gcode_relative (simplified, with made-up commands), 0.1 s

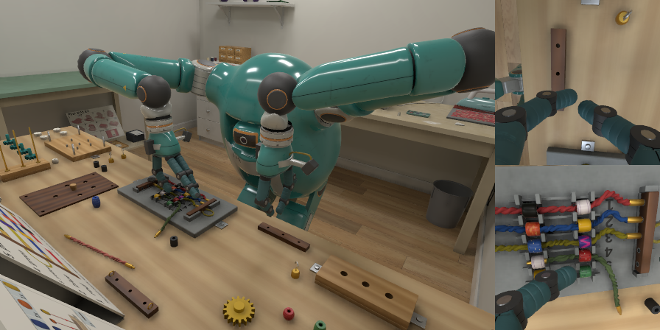R 423 -28 55, 0 14 -99, 1 99 14, 85, tips 0 -10 144, 12 82 143, -12 103 128. L 381 243 93, -7 0 -100, 100 0 -7, 48, tips 0 9 145, 12 -9 146, -12 -103 128. Base. Camera 851 517 434, -73 -54 -42, -60 80 4

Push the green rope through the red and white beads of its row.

T2 G91 G1 X0.0 Y0.0 Z0.0 A0.0 B0.0 C0.0 S48.4
